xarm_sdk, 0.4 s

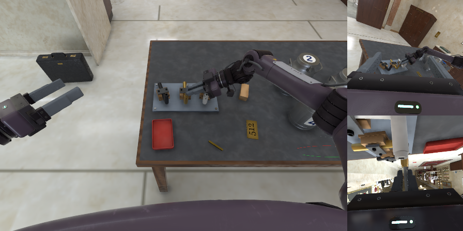R 605 -114 110, 7 86 -50, -100 9 0, 11. L 415 212 369, 69 -72 -7, -64 -66 40, 110. Camera 126 -5 673, 54 -5 -84, -9 -100 0
right.set_servo_cartesian([605.2, -114.1, 109.6, 179.5, 60.1, -95.5])
right.set_gripper_position(83)
left.set_servo_cartesian([414.8, 211.9, 369.2, 100.3, -66.2, 34.7])
left.set_gripper_position(850)

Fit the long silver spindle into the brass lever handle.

right.set_servo_cartesian([601.0, -153.3, 160.2, 179.9, 59.8, -95.3])
right.set_gripper_position(306)
left.set_servo_cartesian([412.6, 210.7, 370.3, 100.2, -66.3, 34.8])
